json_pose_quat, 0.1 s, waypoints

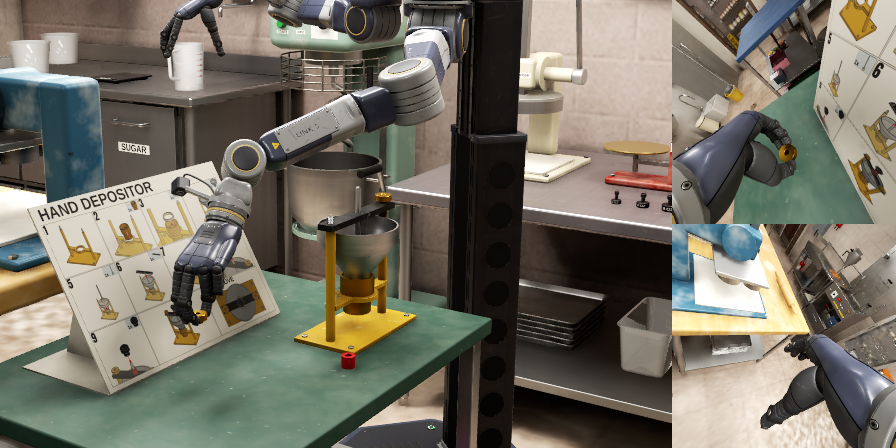R 483 -238 1197, 0 0 -100, 100 0 0, 96, tips 15 -12 123, 21 106 124, 4 106 125, -13 107 122, -28 104 102. L 590 572 886, 0 0 -100, -66 -75 0, 23, tips 15 -29 124, 23 -67 125, 6 -67 125, -10 -42 56, -22 -42 51. Base. Camera 764 2041 1419, -25 -93 -26, -97 26 0
{"right": {"position": [0.483, -0.238, 1.197], "rotation": [0.001, 0.708, 0.706, 0.001], "gripper": 0.096, "thumb": [0.015, -0.012, 0.123], "index": [0.021, 0.106, 0.124], "middle": [0.004, 0.106, 0.125], "ring": [-0.013, 0.107, 0.122], "little": [-0.028, 0.104, 0.102]}, "left": {"position": [0.590, 0.572, 0.886], "rotation": [0.002, -0.936, 0.353, -0.001], "gripper": 0.023, "thumb": [0.015, -0.029, 0.124], "index": [0.023, -0.067, 0.125], "middle": [0.006, -0.067, 0.125], "ring": [-0.010, -0.042, 0.056], "little": [-0.022, -0.042, 0.051]}, "base": [0.000, 0.000, 0.000]}

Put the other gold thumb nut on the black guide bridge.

{"right": {"position": [0.483, -0.239, 1.197], "rotation": [0.003, 0.707, 0.707, 0.001]}, "left": {"position": [0.569, 0.564, 0.918], "rotation": [-0.001, -0.937, 0.350, 0.000], "gripper": 0.009, "thumb": [0.015, -0.038, 0.122], "index": [0.023, -0.062, 0.124], "middle": [0.006, -0.062, 0.123], "ring": [-0.010, -0.044, 0.055], "little": [-0.021, -0.041, 0.051]}}
